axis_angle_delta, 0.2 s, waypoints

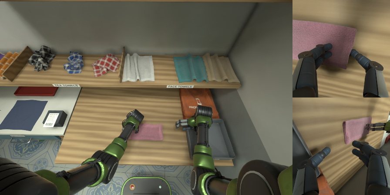R 476 -240 126, 4 61 -79, 6 79 61, 55, tips 0 -36 145, 12 35 147, -12 35 147. L 488 109 26, -1 -10 -99, 1 99 -10, 45, tips 0 32 146, 12 -31 147, -12 -31 147. Base. Head 0 54. Camera 106 -1 1002, 58 0 -82, 0 -100 0

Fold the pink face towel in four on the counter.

right position: 0.0 0.0 0.0; gripper: 5.5; thumb: 0.0 0.0 0.0; index: 0.0 0.0 0.0; middle: 0.0 0.0 0.0
left position: 0.0 0.2 0.0; gripper: 4.5; thumb: 0.0 0.1 0.0; index: 0.0 0.0 0.0; middle: 0.0 0.0 0.0
base: 0.0 0.0 0.0
head: 0.1 0.0
